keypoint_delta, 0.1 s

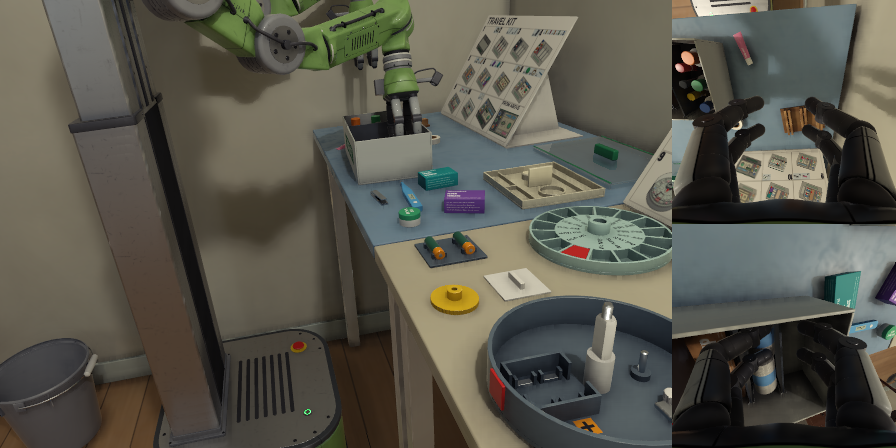R 118 285 1013, 2 95 -30, 7 -30 -95, 28, tips 18 -21 146, 18 23 147, -18 23 147, -18 -23 146. L 62 152 1347, 0 100 -1, -7 1 100, 45, tips 19 30 147, 18 -30 146, -18 -31 146, -18 31 147. Base. Camera 1147, -4 41 91, 99 11 0

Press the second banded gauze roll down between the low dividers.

R500501501498500504499498496t500498501i500501500m500500500r500499500 L500500500500500496500500505t500500500i500500500m500500500r500500500
